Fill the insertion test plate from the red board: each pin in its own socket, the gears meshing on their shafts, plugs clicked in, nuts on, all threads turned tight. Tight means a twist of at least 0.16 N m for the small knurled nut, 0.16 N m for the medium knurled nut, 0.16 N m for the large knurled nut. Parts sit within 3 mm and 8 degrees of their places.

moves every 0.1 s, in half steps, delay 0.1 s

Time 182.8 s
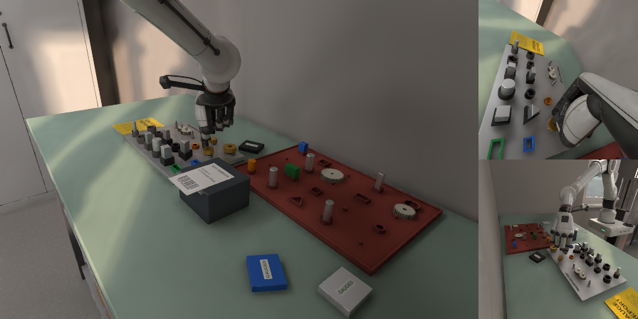C528 R480587440501600500488500599000t530562614i524568677m509562606r486557594l469555585e440477329

R550500471
R574498470
R560500502
R514502535
R454500531i500498499
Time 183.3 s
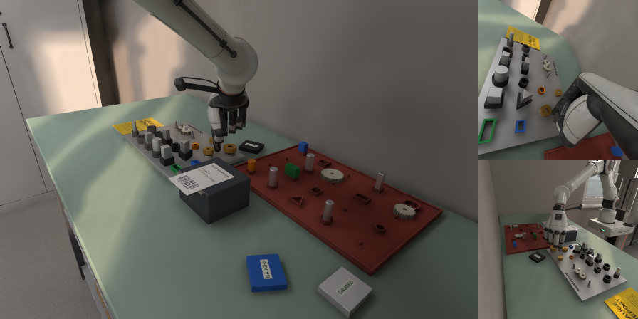C528 R491588438500600500488500599000t530562614i524569677m509562606r486557594l469555585e446480329

R418498503
R443494483i500501500
R497496478i500502501
R550500471
R574500472
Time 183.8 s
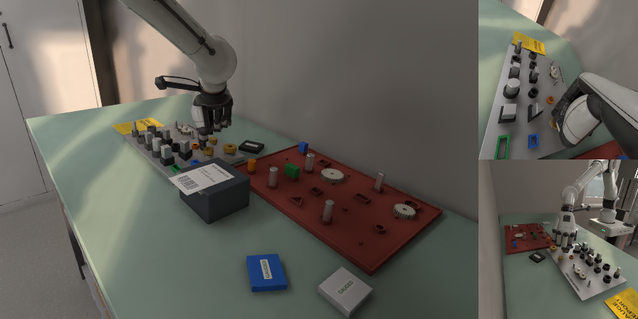C528 R483587437500600500488500599000t530562614i524572678m509562606r486557594l469555585e442477328

R562502500i500496499
R516504533
R454498531
R418496503
R443494483
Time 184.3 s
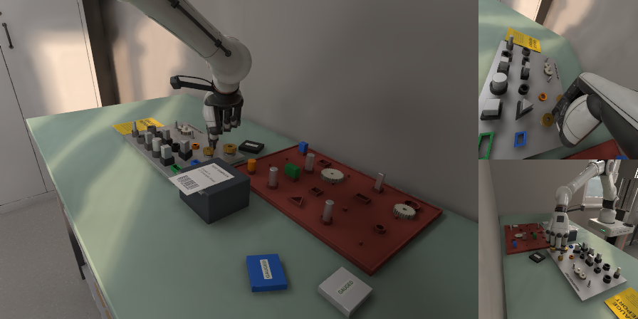C528 R482588440500600500488500599000t530562614i524568677m509562606r486557594l469555585e442479330

R497496478
R550500471
R574500472
R560500502i501496499
R514500535
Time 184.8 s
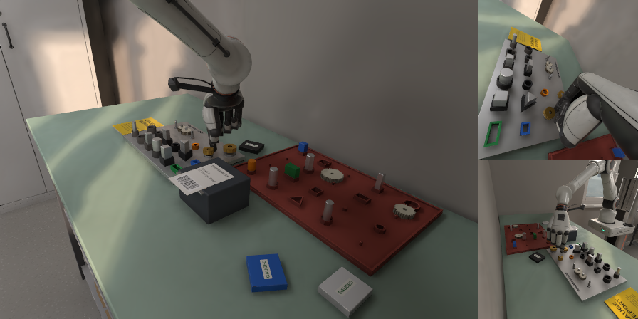C528 R490588436500600500488500599000t530562614i524571678m509562606r486557594l469555585e444478328

R452498531i500498499
R418498503
R443496483
R497496478
R550498471
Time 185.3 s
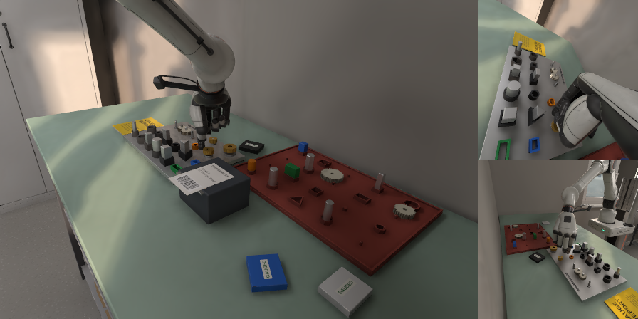C528 R481588438501600500488500599000t530562614i525567676m509562606r486557594l469555585e441477328

R574500472
R560500502
R514502535i501492498
R454498531i500497499
R420498503i500499500
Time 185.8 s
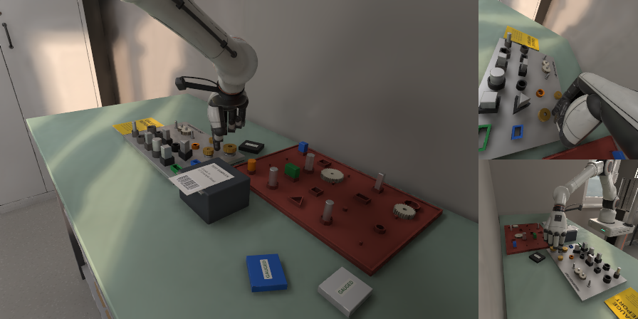C528 R490588441499600500488500599000t530562614i524568677m509562606r486557594l469555585e446482330

R445494483i500501500
R495496478
R550500471
R574500472i500498500
R560500502i501493498
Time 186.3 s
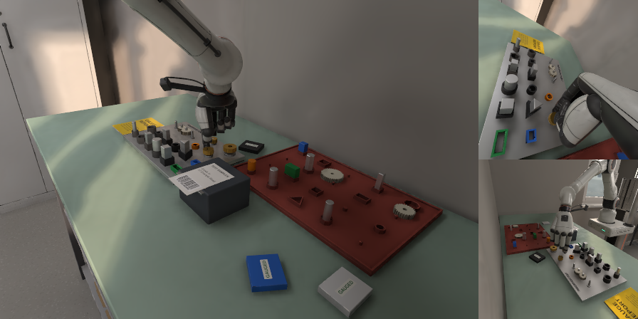C528 R486588437500600500488500599000t530562614i523576679m509562606r486557594l469555585e442477328

R514500535
R454498531i500499500
R420498503i500501501
R443496483
R495496478
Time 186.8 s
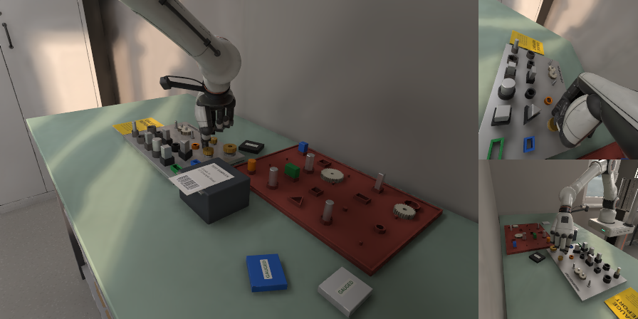C528 R480588439500600500488500599000t530562614i525567676m509562606r486557594l469555585e441478329

R550498471
R574500470
R560500502
R514502535i501489497
R454498533i500498499
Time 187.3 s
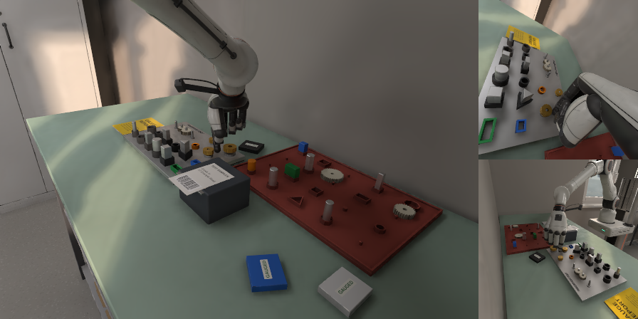C528 R491588439499600500488500599000t530562614i525567676m509562606r486557594l469555585e446482331

R420498503i500501500
R443494483
R495496478i500498500
R550498471
R574500470i500499500
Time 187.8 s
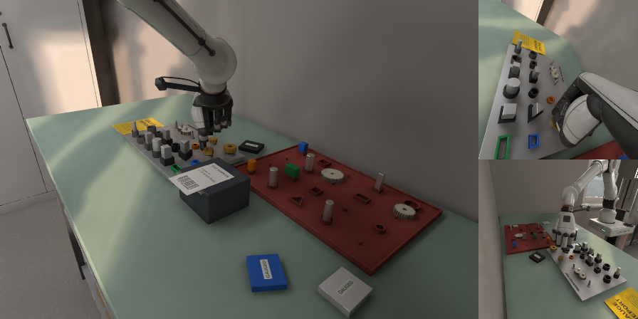C528 R482588438500600500488500599000t530562614i524569677m509562606r486557594l469555585e441477328

R560500502i501497499
R514502535i501494498
R454498533i500499500
R420498503
R445496483i500502501
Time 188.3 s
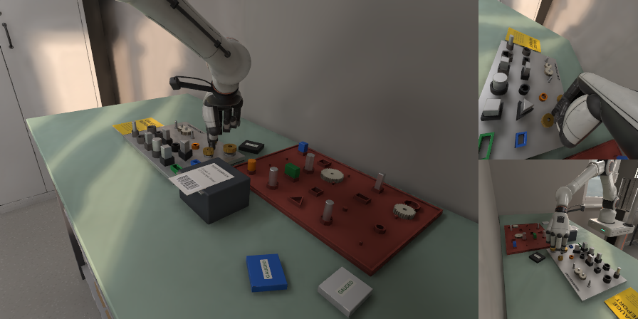C528 R482588440500600500488500599000t530562614i525567676m509562606r486557594l469555585e442479330

R495496478
R550498471
R574500470
R560502502
R514504535i500493498
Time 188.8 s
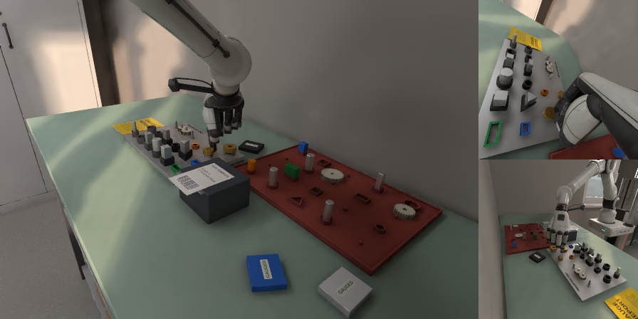C528 R491588437500600500488500599000t530562614i525568677m509562606r486557594l469555585e446480329

R454498531
R420496503i500501500
R443494483
R495496478
R550500471i500499500
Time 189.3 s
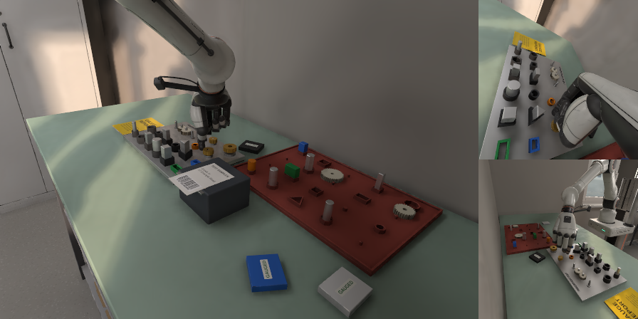C528 R480588439501600500488500599000t530562614i525567676m509562606r486557594l469555585e441478329

R574500472i500500501
R558500501
R516502535i501493498
R454500531
R418498503
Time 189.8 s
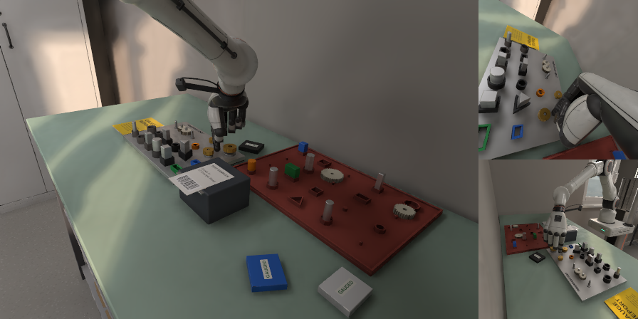C528 R487589441499600500488500599000t530562614i525567677m509562606r486557594l469555585e445481331

R443494483
R491496481
R511498487
hold
hold
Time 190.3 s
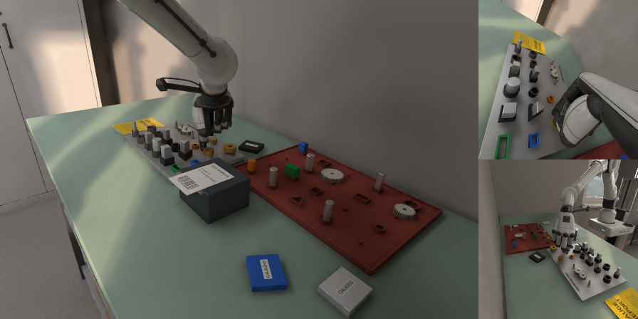C528 R481588438500600500488500599000t530562614i525568677m509562606r486557594l469555585e441477328

hold
R539498482
R572498474
R564500502
R516502533i501494498
R454498531i500498499
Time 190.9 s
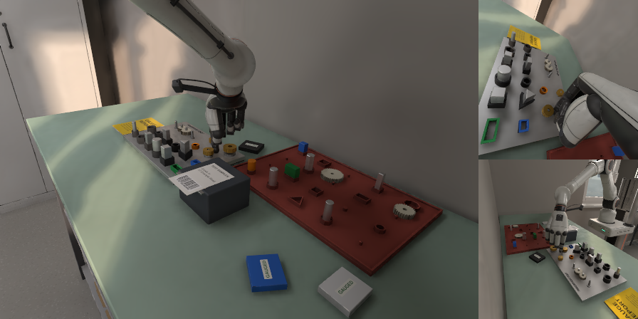C528 R491588437500600500488500599000t530562614i524569677m509562606r486557594l469555585e446480329

R420496501i500501500
R445494483
R495496478i500502501
R548500471
R572500472i499502501
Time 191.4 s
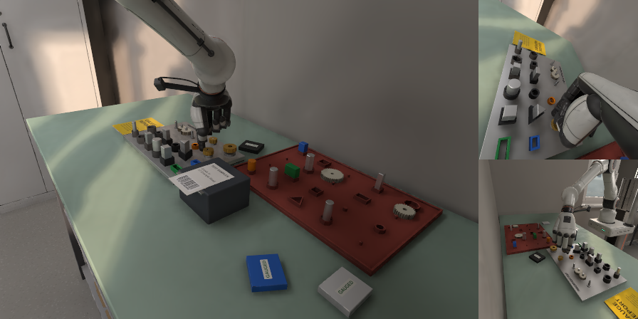C528 R482588438500600500488500599000t530562614i525568677m509562606r486557594l469555585e442477328

R562502502i500496499
R518504533i500494498
R454498531i500498499
R418496503i500501500
R443494483
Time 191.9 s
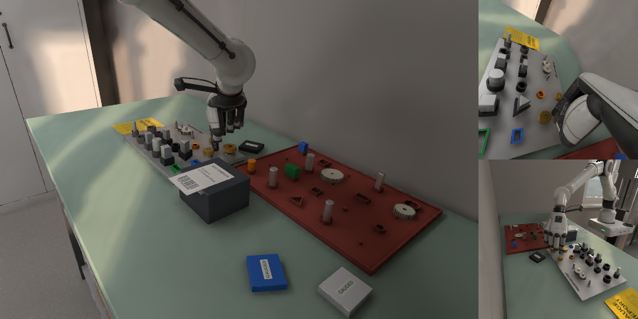C528 R488589441499600500488500599000t530562614i525566676m509562606r486557594l469555585e445482331

R497496478i500502501
R550500471
R574500470
R562502502i500496499
R522502535
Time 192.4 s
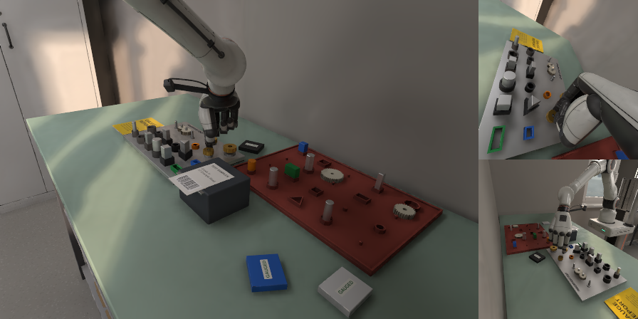C528 R490589436500600500488500599000t530562614i524571678m509562606r486557594l469555585e446480329

R500498536
R499498514
hold
hold
R454494491
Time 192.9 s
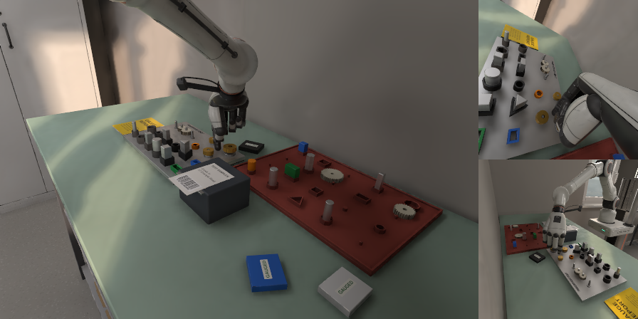C528 R491589441500600500488500599000t530562614i524568677m509562606r486557594l469555585e446483332

R417492487
R437492482
R495496478
R550500471
R574500472
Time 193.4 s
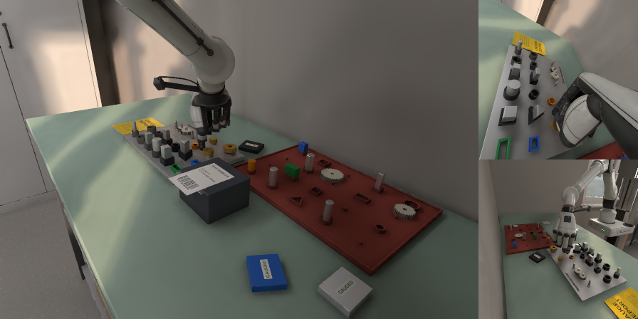C528 R482588438500600500489500599000t530562614i524569677m509562606r486557594l469555585e442477328

R558500503i501496499
R514500535i501495499
R454498531i500498499
R420498503
R443494483i500501500
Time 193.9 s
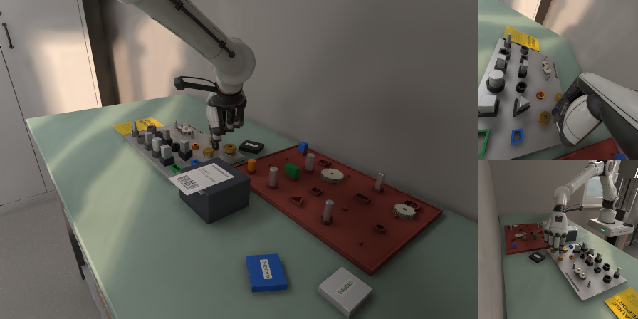C528 R487589441499600499488500599000t530562614i525567677m509562606r486557594l469555585e445481331

R495496478i500502501
R550498471
R574500472
R560500502i500496499
R516502533
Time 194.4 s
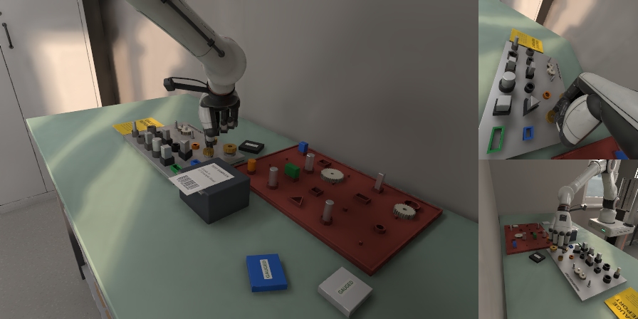C528 R490588436500600500488500599000t530562614i524570678m509562606r486557594l469555585e446480329

R454498531
R420498503
R443496483
R495496478
R550498471
